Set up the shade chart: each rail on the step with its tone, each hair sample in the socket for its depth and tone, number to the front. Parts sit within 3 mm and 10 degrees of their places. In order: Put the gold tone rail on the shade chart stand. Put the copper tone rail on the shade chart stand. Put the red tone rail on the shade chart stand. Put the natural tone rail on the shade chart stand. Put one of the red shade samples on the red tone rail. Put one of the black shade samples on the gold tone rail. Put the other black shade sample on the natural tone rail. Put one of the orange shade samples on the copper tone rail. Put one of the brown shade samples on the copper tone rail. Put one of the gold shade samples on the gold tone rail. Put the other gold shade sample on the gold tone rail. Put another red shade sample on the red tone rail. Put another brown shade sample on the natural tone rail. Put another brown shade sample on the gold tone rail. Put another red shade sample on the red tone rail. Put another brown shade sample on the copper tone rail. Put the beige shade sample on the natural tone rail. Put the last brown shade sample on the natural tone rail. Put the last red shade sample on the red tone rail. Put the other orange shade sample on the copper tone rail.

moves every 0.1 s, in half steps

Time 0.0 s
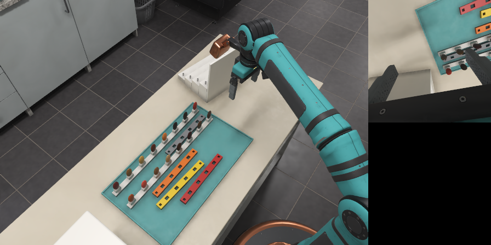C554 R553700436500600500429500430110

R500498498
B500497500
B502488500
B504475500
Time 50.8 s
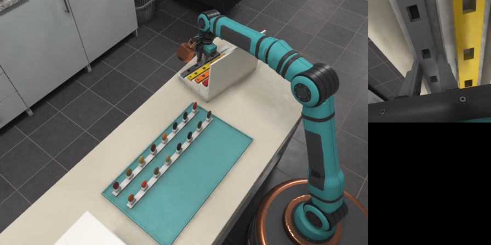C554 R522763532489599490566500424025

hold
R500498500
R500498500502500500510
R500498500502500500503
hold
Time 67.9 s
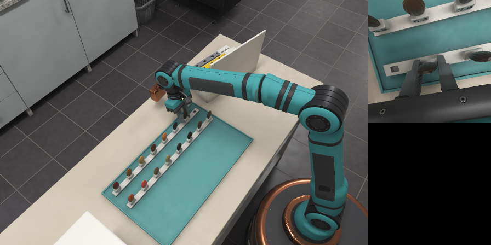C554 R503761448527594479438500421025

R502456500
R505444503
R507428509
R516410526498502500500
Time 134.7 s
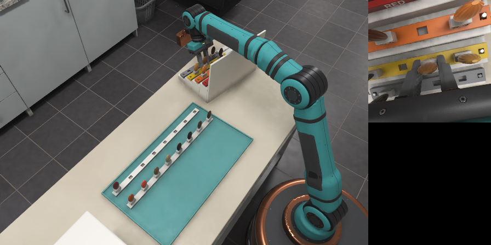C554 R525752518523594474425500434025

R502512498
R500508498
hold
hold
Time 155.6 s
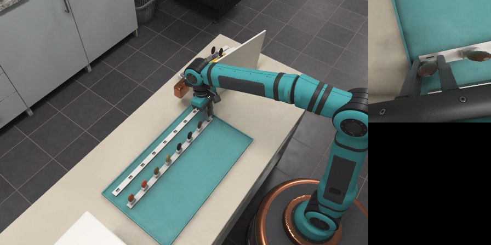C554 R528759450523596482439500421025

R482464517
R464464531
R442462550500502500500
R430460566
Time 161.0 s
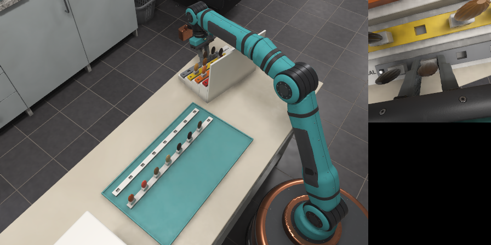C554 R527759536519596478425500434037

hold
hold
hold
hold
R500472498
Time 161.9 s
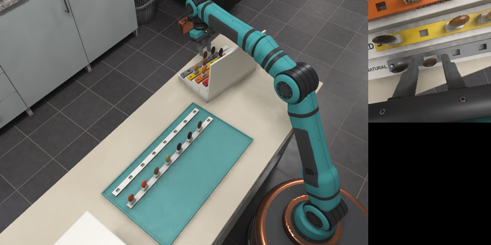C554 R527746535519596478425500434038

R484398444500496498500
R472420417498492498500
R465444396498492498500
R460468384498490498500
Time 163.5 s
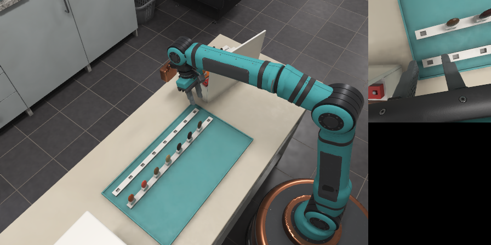C554 R515742457526594479437501422038

R516528395498498500500
R515518415
R512508440
R508502469
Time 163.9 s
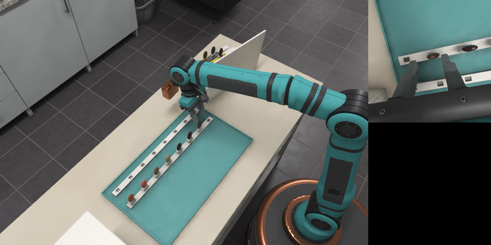C554 R517747439527594479439500421038

R504498487
hold
hold
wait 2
R504498501
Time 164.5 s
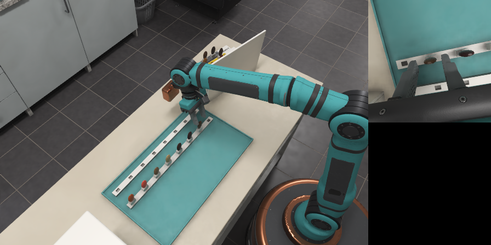C554 R518747436527594479438500421038

hold
hold
hold
R502522500
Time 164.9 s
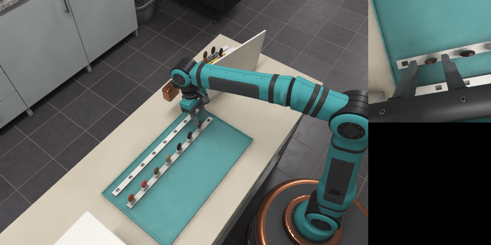C554 R518748436527594479438500421038

R502546502
R502564502
R502564502
R504552499
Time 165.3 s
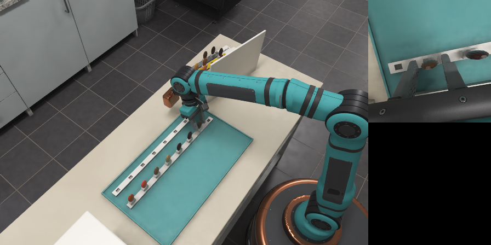C554 R518759437527594479438500421038

R504538499
R502520500
hold
hold
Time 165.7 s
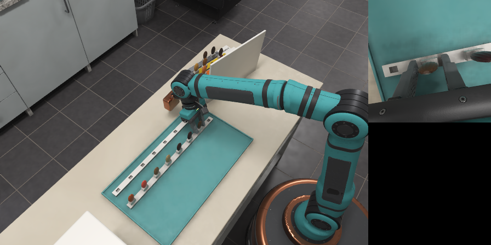C554 R518763437527594479438500421038

R502498500500500500481
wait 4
R504498499500500500492
hold
hold
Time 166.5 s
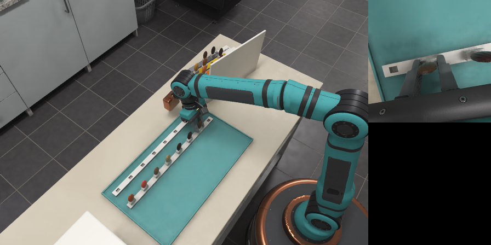C554 R518763437527594479438500421025

R502486500
R502472500
R502464502
R501462506
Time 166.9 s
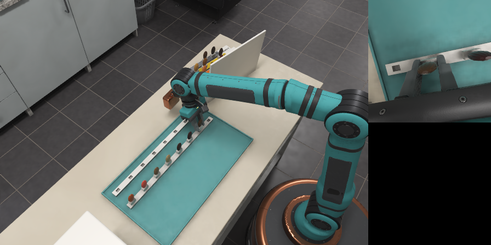C554 R518760437527594479438500421025

R499462524
R496458545
R491450570500502500500
R490442586500504500500
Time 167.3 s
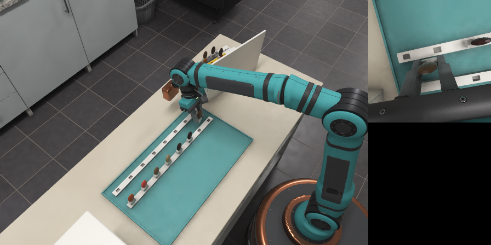C554 R517752444527594479438500422025

R491436596500506500500
R493434598502508500500
R494434600502508500500
R494434600500508500500
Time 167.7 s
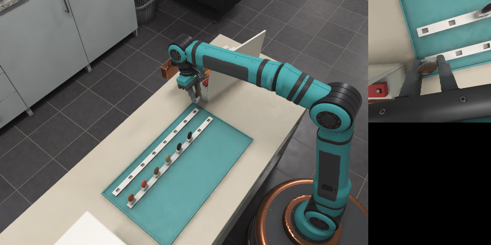C554 R515740462526594478434500425025

R496436600500508500500
R498438601500510500500
R502442603500510500500
R508450606500510500500
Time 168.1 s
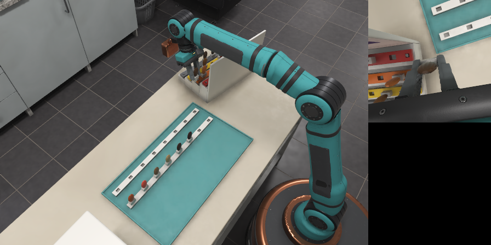C554 R514729481524594476430500429025

R519462608500508498500
R529472609500508498500
R541490609
R553504604502504500500
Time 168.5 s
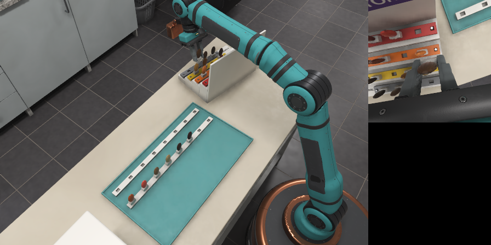C554 R518724502523594474426500432025

R562520596
R567530590502502500500
R568544584500502500500
R563558576
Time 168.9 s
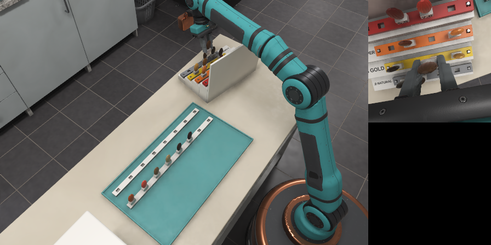C554 R529729520523594474425500434025

R546574552
R526580527
R511570507
R502552498
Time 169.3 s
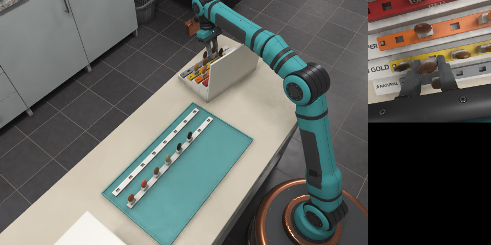C554 R536744527523594474425500434025

R499526494
R499508496
hold
hold
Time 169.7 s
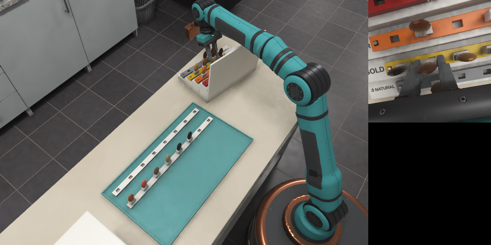C554 R536747527523594474425500434025

R500498498
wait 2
R499498496
hold
R499496496
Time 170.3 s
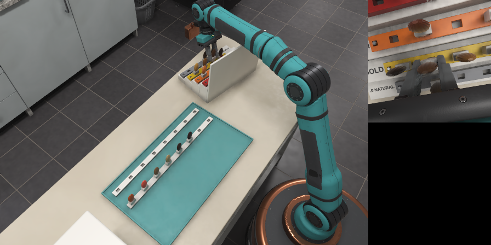C554 R535748527523594474425500434025

R499496496
hold
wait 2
R500500498
R500504498
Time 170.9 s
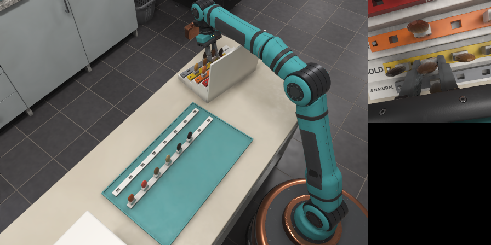C554 R535748527523594474425500434025

R500508500
R502510500
R502510498
R502510498
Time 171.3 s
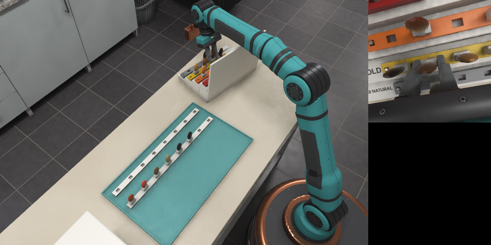C554 R535750527523594474425500434025

R500510498
R500510498
R500512498
R502510498
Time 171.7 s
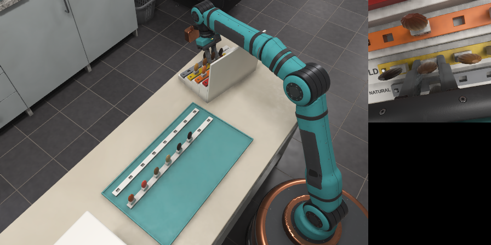C554 R535752527523594474425500434025

R502506498
hold
R500498498
hold
hold
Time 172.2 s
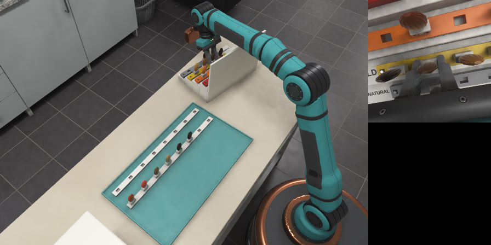C554 R535753527523594474425500434025

R500498498500500500513
hold
hold
hold
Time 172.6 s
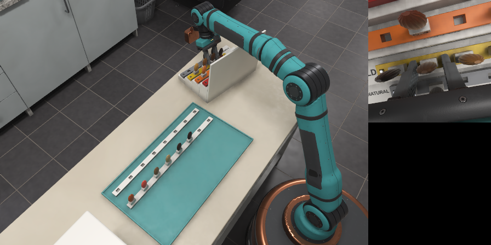C554 R535754527523594474425500434038

hold
hold
hold
hold
hold
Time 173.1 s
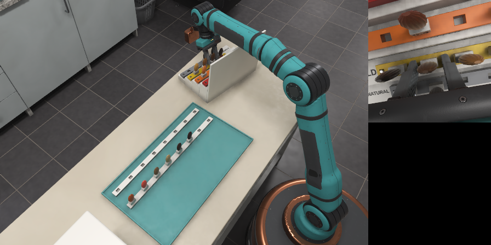C554 R535753527523594474425500434038

hold
hold
R502472498
R502446498
R504416497
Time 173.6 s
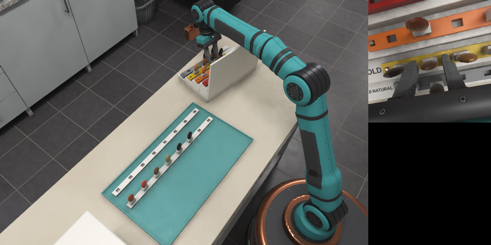C554 R535748527523594474425500434038

R503404494500498500500
R491398477500494500500
R472402455500492500500
R452420432500490500500
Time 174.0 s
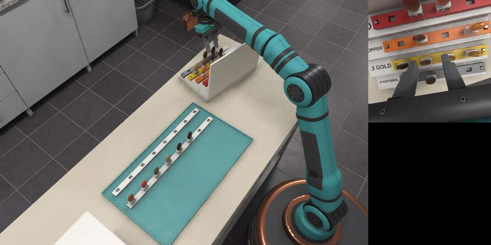C554 R532729522524594475427500431038

R444444415500488500500
R442472399500488500500
R447492390500490500500
R454508385500494500500
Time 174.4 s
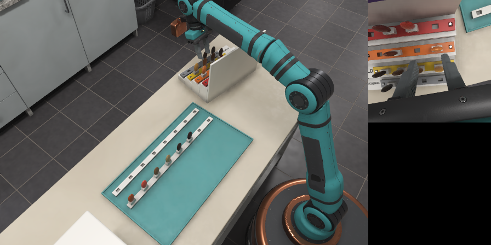C554 R522725503526594477433501426038

R460520384500494500500
R466526386
R468532385500496502500
R470536385
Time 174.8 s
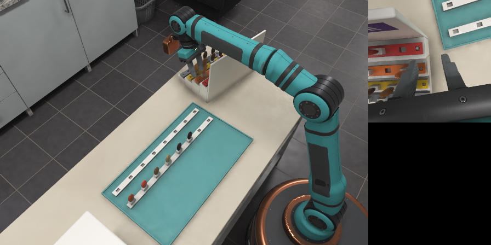C554 R515731482526594479435501424038

R472536385498496502500
R474538386498496500500
R474538386
R476538386500498500500
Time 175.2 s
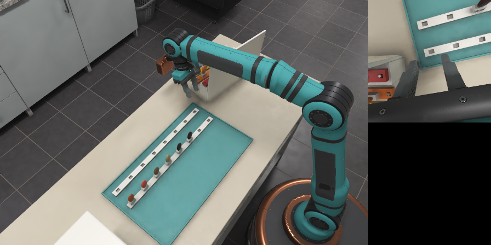C554 R510738460527594479437501423038

R478534384500498502500
R484532383
R488530383500498502500
R493526388
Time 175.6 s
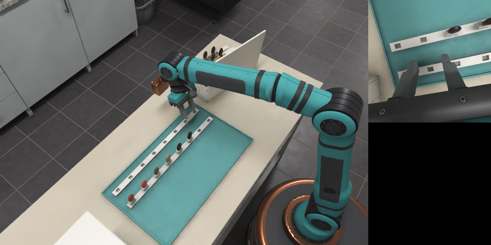C554 R507745438527594480438501422038

R498520395498498500500
R503510419
R506504443
R508500469
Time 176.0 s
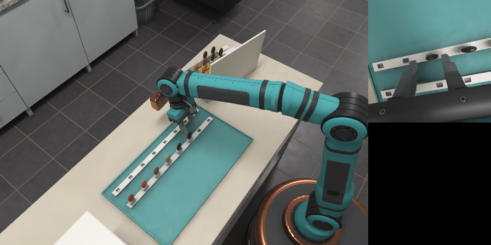C554 R507748424527594479438501421038

hold
hold
hold
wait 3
R504496501
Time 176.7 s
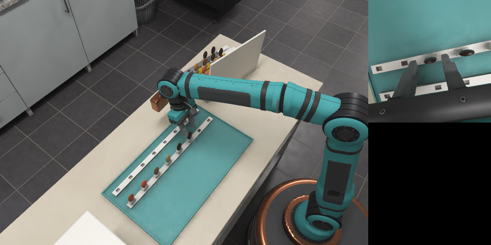C554 R507748423527594479438500421038

hold
hold
hold
R504522501
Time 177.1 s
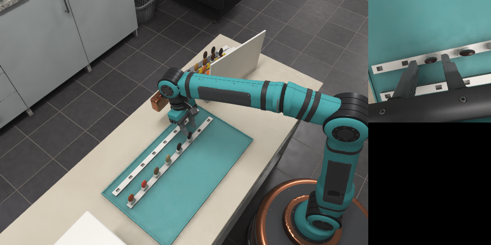C554 R508748423527594479438500421038

R504546501
R504564499
R502564500
R504554499
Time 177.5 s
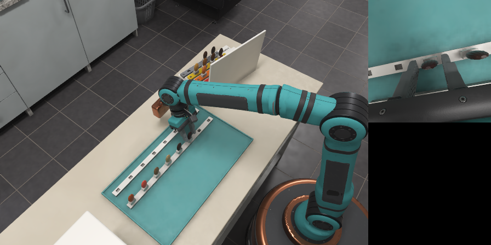C554 R508759423527594479438500421038

R502540500
R502520500
R502506500
hold
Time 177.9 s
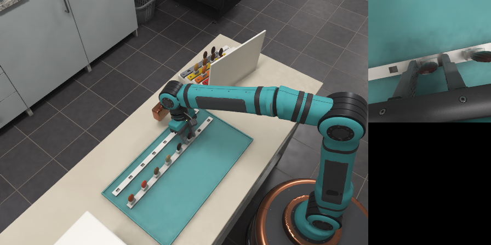C554 R508764423527594479438500421038

R504496499500500502481
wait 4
R502498500500500500492
hold
hold
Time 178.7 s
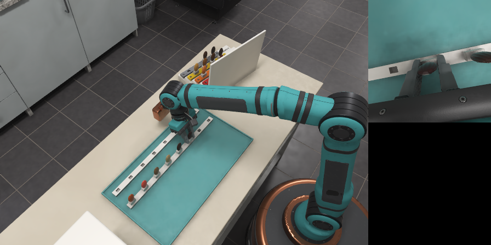C554 R508763423527594479438500421025

R502486500
R502472502
R503464504
R503464508
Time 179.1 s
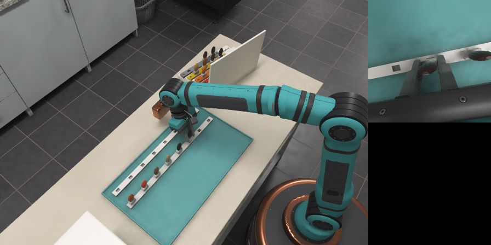C554 R508760424526594479438500421025

R502466528
R503464550500502500500
R507458578500504500500
R511450593500506500500
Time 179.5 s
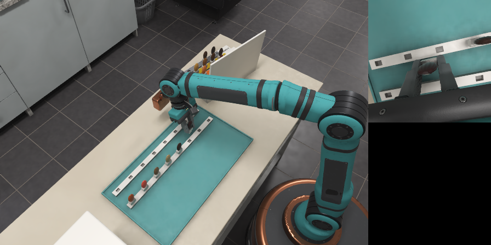C554 R508754430526594479438500422025

R516442601500508500500
R518440602502510500500
R520440602502510500500
R520438602502510498500
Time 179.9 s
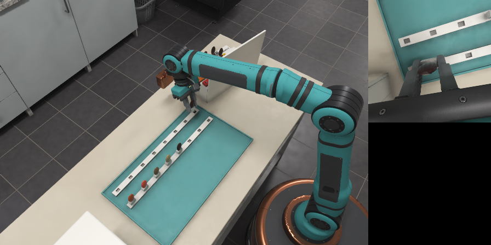C554 R510744449525594477433500426025

R524438602500510498500
R526442601500510500500
R534444602500508500500
R538448602500508500500
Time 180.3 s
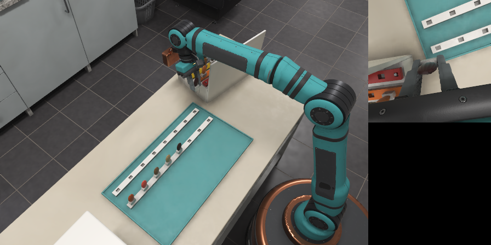C554 R514733468523594476428500430025

R546456601500506500500
R552460600502506500500
R560468599502504500500
R566472598500504498500
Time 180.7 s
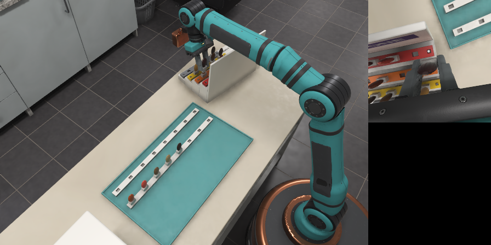C554 R522725487522594475425500433025

R571480593
R577486590
R582494586502500500500
R588502583
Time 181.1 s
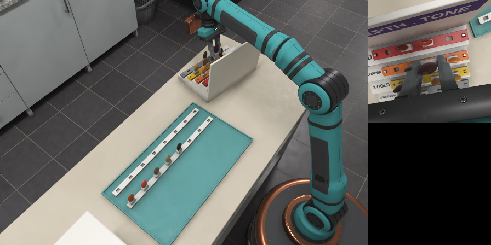C554 R537722507522594474424500435025

R591516572
R591532560
R584548535
R572558508
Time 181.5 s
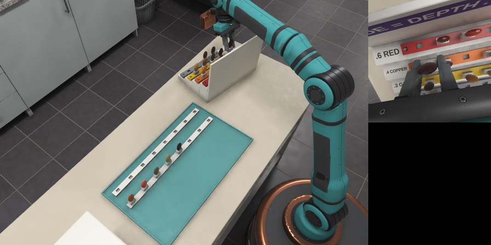C554 R554728519522594474424500435025

R549554491
R528542484
R513522488
hold
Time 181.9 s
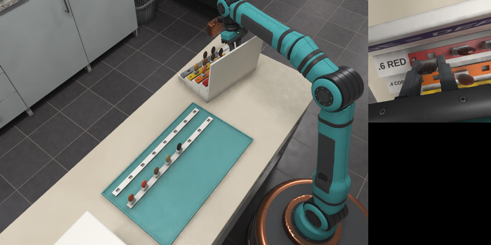C554 R561737518522594474425500434025

R501498496
hold
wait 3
R497498496
hold
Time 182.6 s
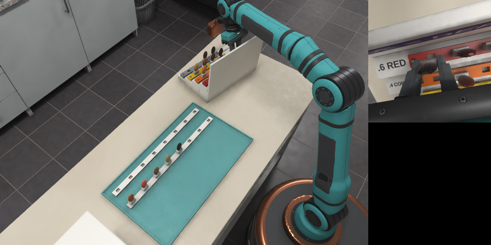C554 R561737517522594475424500434025

hold
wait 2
R503498494
R507498489
R507500489
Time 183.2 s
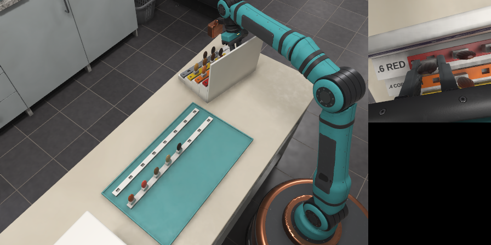C554 R561737516522594475424500434025

R505504493
R501508496
R502510498
R499510496
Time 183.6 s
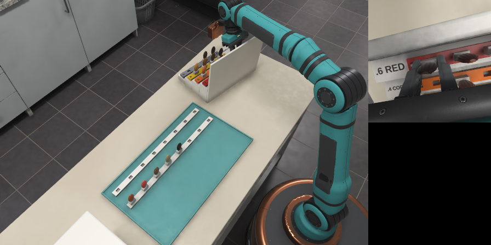C554 R562739516522594475424500434025

R500510498
R500510498
R502510498
R502510498
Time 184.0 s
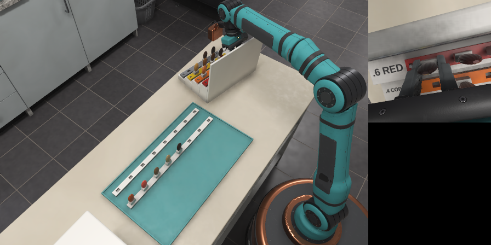C554 R562741516522594475424500434025

R502508498
R500504498
hold
hold
R500498498500500500513
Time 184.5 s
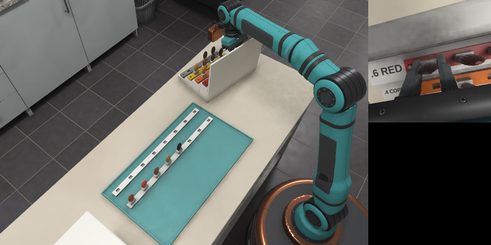C554 R562742516522594475424500434025

hold
hold
hold
hold
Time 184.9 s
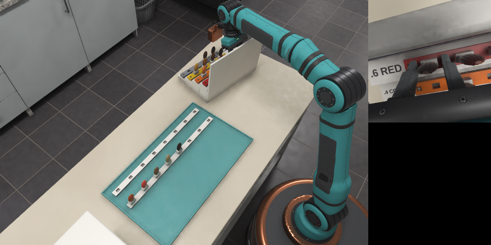C554 R561743516522594474424500434038

hold
R502472498
R502446498
R502420500
